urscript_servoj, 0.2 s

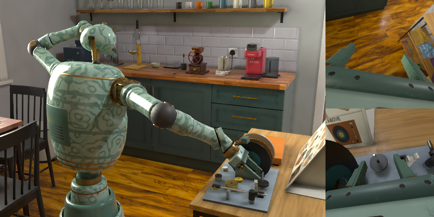R joints 100 113 -119 105 35 -56 -69, 303 -738 74, 35 -69 -63, -90 -44 -1, 63. L joints 30 113 21 127 -91 82 7, 410 321 442, 66 -16 -73, -24 -97 -1, 110. Torso joints 282. Base. Camera -886 -1412 724, 68 68 -28, 71 -71 -1
servoj([1.7397, 1.9670, -2.0849, 1.8267, 0.6151, -0.9786, -1.1963]) # right
rq_move(109) # right
servoj([0.5173, 1.9750, 0.3629, 2.2098, -1.5805, 1.4236, 0.1260]) # left
rq_move(0) # left
set_torso([0.282])
set_base([0.000, 0.000, 0.0000])

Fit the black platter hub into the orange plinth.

servoj([1.7405, 1.8906, -2.1406, 1.7332, 0.5858, -0.9269, -1.1552]) # right
servoj([0.5190, 1.9742, 0.3621, 2.2101, -1.5810, 1.4247, 0.1255]) # left
